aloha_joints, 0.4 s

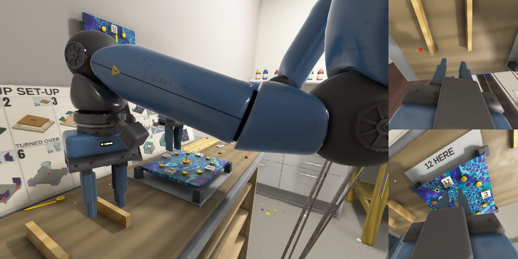R joints -27 17 85 0 -102 43, 493 -7 951, 0 1 -100, -27 -96 -1, 23. L joints 16 -3 110 0 -107 -34, 398 304 949, 0 0 -100, -32 -95 0, 34. Torso joints 816. Base. Camera 141 466 1136, 49 -85 -21, -86 -51 5
[0.271, -0.060, 1.922, 0.001, -1.862, -0.599, 0.36, -0.467, 0.302, 1.478, 0.003, -1.773, 0.745, 0.25, 0.816, 0.000, 0.000, 0.000]

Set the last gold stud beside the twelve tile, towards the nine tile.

[0.270, -0.060, 1.922, 0.001, -1.861, -0.599, 0.36, -0.231, 0.257, 1.543, 0.000, -1.794, 0.723, 0.30, 0.816, 0.000, 0.000, 0.000]
